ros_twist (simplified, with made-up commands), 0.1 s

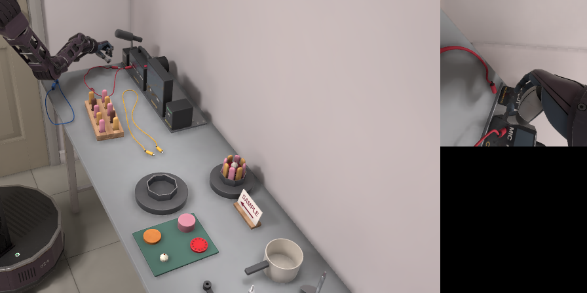R 605 -137 63, 42 -61 -67, 82 57 0, 15, tips 14 20 90, 14 59 91, 5 37 63, -8 34 55, -18 32 50. Base. Camera -884 -1508 1295, 68 35 -64, 54 -84 11

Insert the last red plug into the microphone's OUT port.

twist: {linear: {x: 0.000, y: 0.000, z: 0.000}, angular: {x: 0.00, y: 0.00, z: 0.00}}
gripper: {position: 0.015}
thumb: {thumb_x: 0.000, thumb_y: 0.000, thumb_z: 0.000}
index: {index_x: 0.000, index_y: 0.000, index_z: 0.000}
middle: {middle_x: 0.000, middle_y: 0.000, middle_z: 0.000}
ring: {ring_x: 0.000, ring_y: 0.000, ring_z: 0.000}
little: {little_x: 0.000, little_y: 0.000, little_z: 0.000}
cmd_vel: {linear: {x: 0.000, y: 0.000}, angular: {z: 0.00}}
